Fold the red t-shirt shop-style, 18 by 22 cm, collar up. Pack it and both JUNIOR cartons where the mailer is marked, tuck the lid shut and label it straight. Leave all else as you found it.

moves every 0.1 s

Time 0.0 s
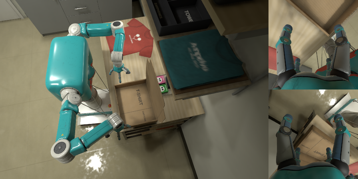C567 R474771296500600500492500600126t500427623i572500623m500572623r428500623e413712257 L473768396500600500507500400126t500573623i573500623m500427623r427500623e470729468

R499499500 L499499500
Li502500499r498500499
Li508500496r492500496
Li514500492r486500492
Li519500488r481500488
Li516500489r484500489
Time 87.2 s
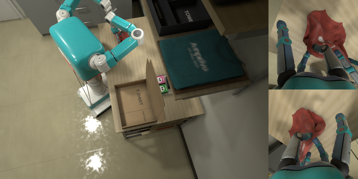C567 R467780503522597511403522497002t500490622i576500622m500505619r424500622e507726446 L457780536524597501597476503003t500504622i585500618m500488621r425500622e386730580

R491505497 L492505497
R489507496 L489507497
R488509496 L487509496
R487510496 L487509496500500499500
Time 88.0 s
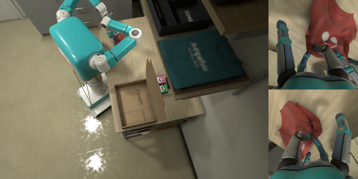C567 R456789500522597512403522497002t500490622i576500622m500505619r424500622e504731451 L447789533525597501597475503003t500504622i585500618m500488621r425500622e380734582

R486509496 L486510496e494502501
R486509496 L487509496
R487509496 L486509495
R487510496 L486509495
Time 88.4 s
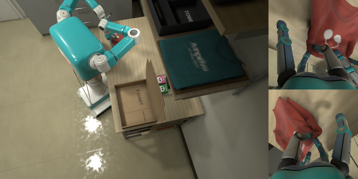C567 R451794498522597512403522497002t500490622i576500622m500505619r424500622e501734454 L441794531525597501597475503003t500504622i585500618m500488621r425500622e377735583

R486510496 L487509496
R486510495 L487509496
R487509496 L486510496
R487509496 L486509495
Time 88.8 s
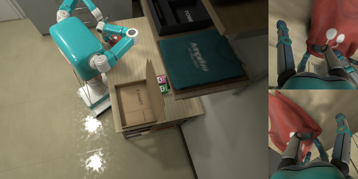C567 R445799497522597512403522497002t500490622i576500622m500505619r424500622e498737457 L435799530525597501597475503003t500504622i585500618m500488621r425500622e374738583

R487509496 L487508496
R487508496 L488508496
R491505497 L491506497
R495503498 L494503498
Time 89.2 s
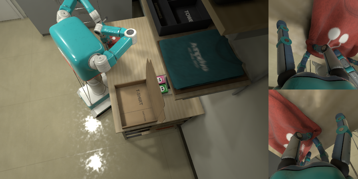C567 R441802495522597512403522497002t500490622i576500622m500505619r424500622e495740460 L431802528525597501597475503003t500504622i585500618m500488621r425500622e372741584

R497501499
hold
hold
hold
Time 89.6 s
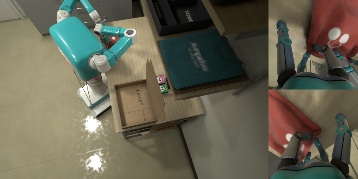C567 R440802495522597512403522497002t500490622i576500622m500505619r424500622e494740460 L431802528525597501597475503003t500504622i585500618m500488621r425500622e372741584

R501498500 L501498500
R503497500 L502497500
R505494501 L505495501
R507492502 L507493502
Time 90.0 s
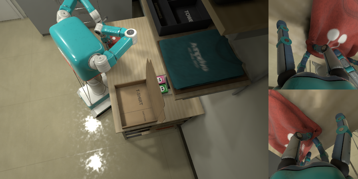C567 R442801496522597512402522497002t500490622i576500622m500505619r424500622e495739459 L432801529525597501597475503003t500504622i585500618m500488621r425500622e372741584

R510490503 L510490503
R513488504 L513487504
R515485504 L515485504
R516482505501500500500 L516483505499500500500
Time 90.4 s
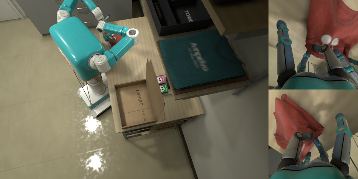C567 R447797497522597512402522497002t500490622i576500622m500505619r424500622e499736456 L438797530525597501597475503003t500504622i585500618m500488621r425500622e375738583

R517480506 L517481505e507487499
R517480505501499500500 L517479505499500499500
R516479505502499500500m500478483 L516479505499501499500
R514478505 L515478505499501499500
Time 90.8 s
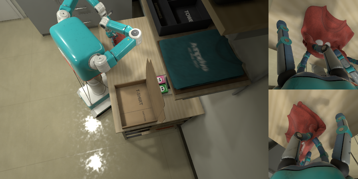C567 R455787500521597514402522497002t500490622i576500622m500505619r424500622e503732452 L446787533526597499597474502003t500504622i585500618m500488621r425500622e378733582

R513478505501500500500 L514478504498500499500
R513477505502500501500 L513477504
R512477504502499501500 L511477505499500500500
R511475504502499500500 L510475504498500499500
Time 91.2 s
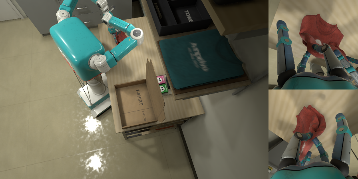C567 R461778503520597517402521496002t500490622i576500622m500505619r424500622e506727448 L452778535526596496597474503003t500504622i585500618m500488621r425500622e380729582

R510473505503498500500 L509473504497500499500
R510471505504497501500 L508471504497499499500
R511470505504496501500 L508470503497498499500
R510470505503496501500 L507470502497497499500
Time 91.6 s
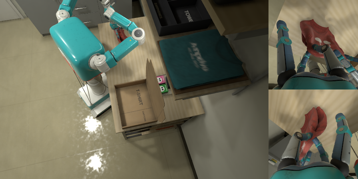C567 R466765505518596523402520493002t500490622i576500622m500505619r424500622e508721444 L455765536528596492596473506003t500505622i585500618m500488621r425500622e380724581

R508472505503495501500 L504473501496496499500
R507475504503494501500 L503476501497496498500
R505480503503495501500 L501480501498496498500
R503485502502495501500 L498484499498496499500e497491499
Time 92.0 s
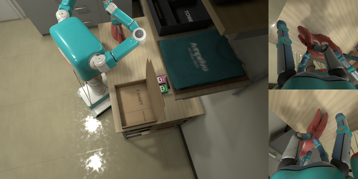C567 R469756507514595528403518486002t500490622i576500622m500505619r424500622e510718440 L457756537530595490595471513003t500505622i585500618m500488621r425500622e380720580

R503488502502494500500 L496488499499495500500e495491500
R502489503502493500500 L496490499499494500500
R502491503501492501500 L496491498499493499500
R503491503501492501500 L495490498499492499500
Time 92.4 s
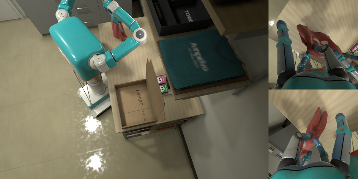C567 R470753508511595531404518477002t500490622i576500622m500505619r424500622e511717438 L455753536531594490593471521003t500505622i585500618m500488621r425500622e378717580

R503491503501491500500 L494491497499491500500
R502492503501491500500 L494492497499491500500m500527480
R502494503500490500500 L494493497500491499500
R502495503500490500500 L494494496500490499500
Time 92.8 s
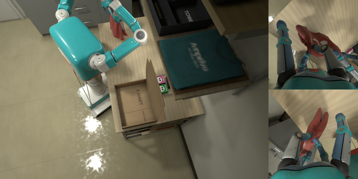C567 R471750510506594533408518464002t500490622i576500622m500505619r424500622e511717437 L453750535533594494590471534003t500505622i585500618m500488621r425500622e377715580

R502495502501491500500 L494496496500491500500
R501496502501492500500 L494497497500492500500
R500498502500494500500 L495497497500493500500
R500499501500495500500 L496498497500495500500
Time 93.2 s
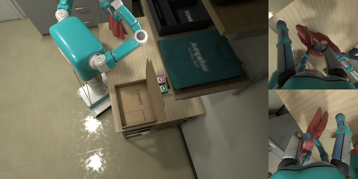C567 R472749511501594534414518453002t500490622i576500622m500505619r424500622e512718437 L451749534534594498584471545003t500505622i585500618m500488621r425500622e376713579

R500498500500496500500 L497499498500497500500
R500498500 L498499498500498500500
R499498500500499500500
hold
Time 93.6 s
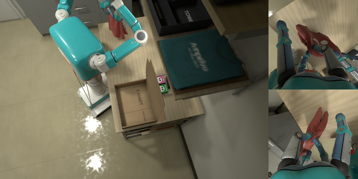C567 R472749512500594534415518450002t500490622i576500622m500505619r424500622e512718437 L450749534534594499583471548003t500505622i585500618m500488621r425500622e376712579

R499499499
hold
hold
hold
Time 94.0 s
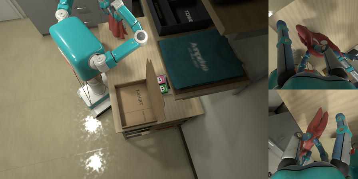C567 R472749512500594534415518450002t500490622i576500622m500505619r424500622e512718437 L450749534534594499583471547003t500505622i585500618m500488621r425500622e376712579

hold
hold
hold
hold
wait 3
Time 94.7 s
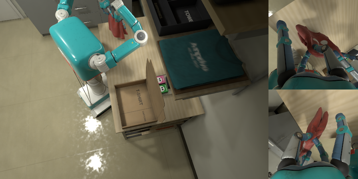C567 R472749512500594534415518450002t500490622i576500622m500505619r424500622e512718437 L450749534534594499583471547003t500505622i585500618m500488621r425500622e376712579

B500500495
B500500488
B500500478
R499498498 B500499469
